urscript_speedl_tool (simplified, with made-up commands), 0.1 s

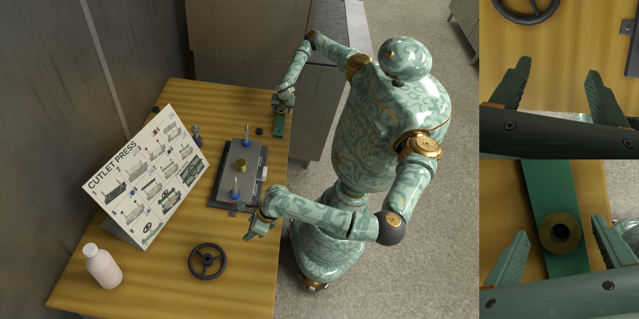R 249 1071 1274, 7 93 37, 99 0 -17, 67. L 60 931 505, -33 94 9, 28 1 96, 58. Base. Camera 2051, 2 76 65, 100 -3 0

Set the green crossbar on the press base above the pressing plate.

right: speedl(in_tool([-0.016, 0.004, 0.051, 0.00, 0.00, 0.00]), a=5)
right: rq_move(101)
left: speedl(in_tool([0.000, 0.000, 0.000, 0.00, 0.00, 0.00]), a=5)
left: rq_move(120)
set_base([0.000, 0.000, 0.00])
